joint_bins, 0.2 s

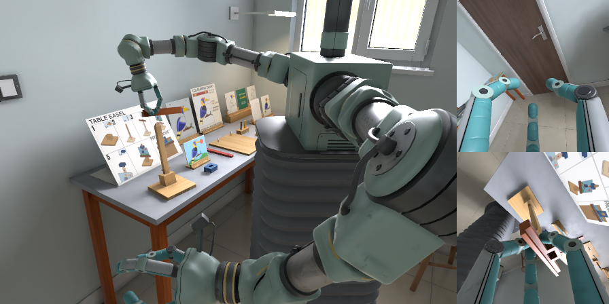R joints 105 34 -109 57 -115 127 -99, 570 -325 1095, -24 -2 -97, -25 -97 8, 10, tips 0 -11 143, 20 9 147, -6 -1 143. L joints -43 103 -17 123 -55 -69 -98, 448 418 1019, 97 -22 -13, -22 -98 0, 51, tips 0 34 147, 29 -16 146, -29 -17 147. Torso joints 429. Base. Camera 301 804 1405, -2 -92 -39, -100 1 1

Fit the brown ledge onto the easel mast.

128 120 126 124 129 126 115 0 128 128 128 128 128 128 128 128 128 128 128 128 128 128 128 128 92 128 128 128 128 128 128 128 128 128 128 128 128 128
